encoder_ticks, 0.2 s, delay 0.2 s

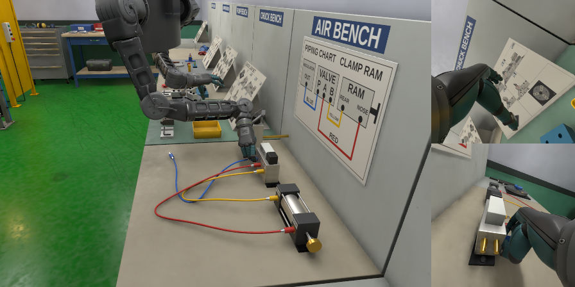R joints 13 -1 -41 76 -42 -97 123, 496 -126 885, 33 -13 -93, 17 -97 20, 1, tips 12 35 106, 18 57 109, 6 44 63, -11 43 56. L joints -53 24 -41 132 84 92 -102, 168 258 1022, 25 65 -71, -75 -34 -57, 96, tips 15 12 123, 21 -106 124, 4 -106 125, -13 -107 122. Torso joints 535. Base. Camera 710 -1111 1445, -32 84 -44, 93 36 1
2190,2037,1579,2913,1564,946,3451,1,12,35,106,18,57,109,6,44,63,-11,43,56,1442,2318,1586,3551,3000,3093,883,96,15,12,123,21,-106,124,4,-106,125,-13,-107,122,535,0,0,2048

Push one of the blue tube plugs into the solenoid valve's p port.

2172,2077,1562,2963,1578,986,3395,0,20,56,92,24,34,91,6,44,64,-11,43,56,1443,2318,1587,3551,3000,3093,882,96,15,12,123,21,-106,124,4,-106,125,-13,-107,122,536,0,0,2048
